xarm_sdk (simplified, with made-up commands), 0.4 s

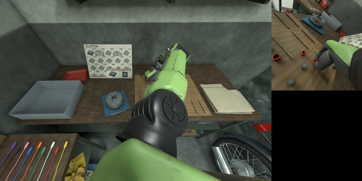R 204 -644 33, 0 0 -100, 75 67 0, 4, tips 16 32 125, 16 60 126, 7 44 66, -10 42 59. Base. Head -66 52. Camera 80 -69 640, 25 -56 -79, -91 -41 0
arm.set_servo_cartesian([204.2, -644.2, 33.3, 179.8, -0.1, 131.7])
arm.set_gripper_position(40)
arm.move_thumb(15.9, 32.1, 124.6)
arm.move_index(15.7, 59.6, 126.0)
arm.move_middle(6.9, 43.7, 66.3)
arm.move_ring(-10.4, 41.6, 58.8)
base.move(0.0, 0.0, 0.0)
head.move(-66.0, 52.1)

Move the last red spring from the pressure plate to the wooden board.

arm.set_servo_cartesian([204.2, -644.3, 32.8, 179.8, -0.2, 131.7])
arm.set_gripper_position(97)
arm.move_thumb(16.1, 27.0, 124.7)
arm.move_index(15.6, 64.4, 126.3)
arm.move_middle(6.8, 43.7, 67.1)
arm.move_ring(-10.4, 41.1, 59.1)
